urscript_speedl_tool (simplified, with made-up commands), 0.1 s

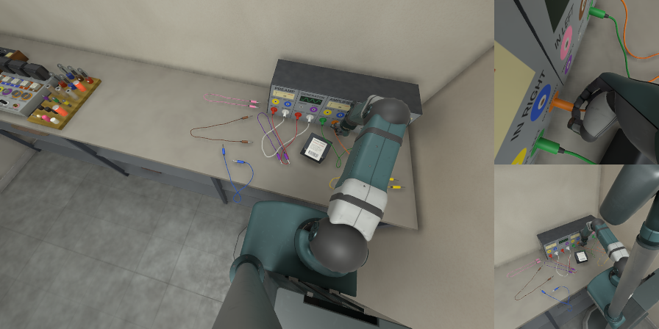R 482 866 612, -38 74 55, 73 61 -31, 0, tips 16 37 106, 19 53 107, 6 44 64. Base. Camera 1756, 0 91 41, 100 0 0

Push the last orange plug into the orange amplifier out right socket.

speedl(in_tool([-0.018, 0.003, -0.008, 0.00, 0.00, 0.00]), a=5)
rq_move(255)
set_thumb([0.000, 0.000, 0.000])
set_index([0.000, 0.000, 0.000])
set_middle([0.000, 0.000, 0.000])
set_base([0.000, 0.000, 0.00])
